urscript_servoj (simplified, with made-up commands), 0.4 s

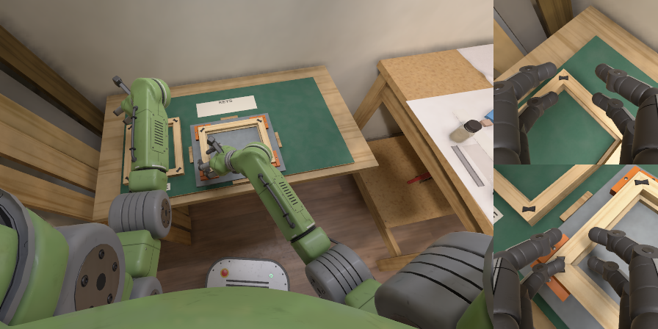R joints -34 -33 72 56 41 -65 76, 459 153 66, 35 62 -70, 86 -51 -2, 27, tips 18 -22 147, 18 21 146, -18 21 147, -18 -21 144. L joints 10 -13 77 38 120 83 -63, 603 427 145, 38 63 -68, 85 -53 -1, 40, tips 18 28 147, 18 -28 147, -18 -28 147, -18 28 147. Torso joints 790. Base. Head 3 62. Camera 93 3 738, 47 3 -88, 5 -100 0
right: servoj([-0.5900, -0.5681, 1.2527, 0.9859, 0.7080, -1.1371, 1.3316])
right: rq_move(200)
right: set_thumb([0.018, -0.022, 0.147])
right: set_index([0.018, 0.021, 0.146])
right: set_middle([-0.018, 0.021, 0.147])
right: set_ring([-0.018, -0.021, 0.144])
left: servoj([0.1665, -0.2334, 1.3399, 0.6650, 2.0925, 1.4548, -1.0962])
left: rq_move(175)
left: set_thumb([0.018, 0.028, 0.147])
left: set_index([0.018, -0.028, 0.147])
left: set_middle([-0.018, -0.028, 0.147])
left: set_ring([-0.018, 0.028, 0.147])
set_torso([0.790])
set_base([0.000, 0.000, 0.0000])
set_head([0.0527, 1.0812])

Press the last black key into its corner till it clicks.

right: servoj([-0.5272, -0.6491, 1.3672, 1.0536, 0.8000, -1.3174, 1.3185])
right: rq_move(133)
right: set_thumb([0.018, -0.038, 0.147])
right: set_index([0.018, 0.038, 0.146])
right: set_middle([-0.018, 0.038, 0.147])
right: set_ring([-0.018, -0.046, 0.147])
left: servoj([0.1659, -0.2420, 1.3479, 0.6707, 2.0911, 1.4589, -1.0995])
left: rq_move(176)
left: set_ring([-0.018, 0.027, 0.147])
set_base([0.000, 0.000, 0.0002])
